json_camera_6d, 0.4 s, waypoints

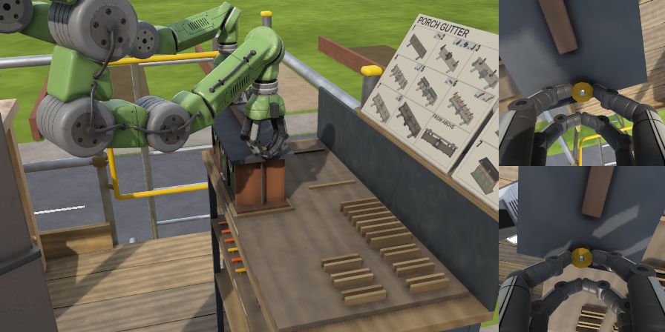R 39 -35 1223, 2 90 43, 88 -22 41, 17, tips 18 -17 145, 18 17 145, -18 5 141, -18 -4 141. L -61 -212 1601, 2 90 44, -99 -2 10, 17, tips 19 17 145, 18 -17 145, -18 -5 141, -18 4 141. Base. Camera 685, -2 -90 -43
{"right": {"position": [0.039, -0.035, 1.223], "rotation": [-0.467, -0.370, 0.803, 0.884, -0.215, 0.415], "gripper": 0.017, "thumb": [0.018, -0.017, 0.145], "index": [0.018, 0.017, 0.145], "middle": [-0.018, 0.005, 0.141], "ring": [-0.018, -0.004, 0.141]}, "left": {"position": [-0.061, -0.212, 1.601], "rotation": [-0.102, 0.437, -0.894, -0.995, -0.024, 0.102], "gripper": 0.017, "thumb": [0.019, 0.017, 0.145], "index": [0.018, -0.017, 0.145], "middle": [-0.018, -0.005, 0.141], "ring": [-0.018, 0.004, 0.141]}, "base": [0.000, 0.000, 0.000]}

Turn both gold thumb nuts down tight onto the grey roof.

{"right": {"position": [0.038, -0.037, 1.223], "rotation": [-0.391, -0.388, 0.835, 0.920, -0.182, 0.346], "gripper": 0.002, "thumb": [0.019, 0.020, 0.123], "index": [0.017, -0.031, 0.111], "middle": [-0.018, -0.029, 0.115], "ring": [-0.018, 0.030, 0.114]}, "left": {"position": [-0.052, -0.212, 1.598], "rotation": [-0.589, 0.365, -0.721, -0.808, -0.240, 0.538], "gripper": 0.002, "thumb": [0.018, -0.017, 0.125], "index": [0.019, 0.028, 0.114], "middle": [-0.018, 0.027, 0.117], "ring": [-0.018, -0.027, 0.118]}, "base": [0.000, 0.000, 0.000]}
